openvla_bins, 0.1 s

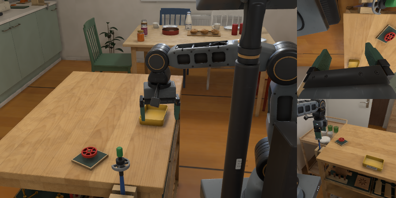R 36 49 975, 2 89 45, -100 4 -2, 94. Base. Camera 1579, -2 -90 -44

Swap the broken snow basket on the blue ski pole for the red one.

113 137 119 128 128 128 255 128 128 128
